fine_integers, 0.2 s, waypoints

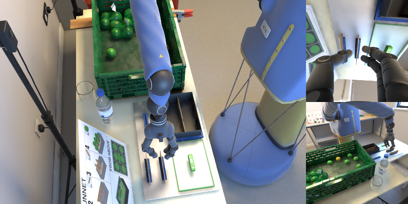R 703 195 88, 6 24 -97, -98 20 -1, 25, tips 0 -25 176, 15 23 178, -15 22 178. Camera 881 712 1250, -17 -54 -83, -94 34 -3
70251,19495,8756,-18546,22777,2244,2454,0,-2459,17595,1517,2302,17778,-1517,2187,17788

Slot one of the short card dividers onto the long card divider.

70320,19671,5156,-18987,23174,3573,1394,0,-1990,17593,1517,1676,17779,-1517,1400,17792
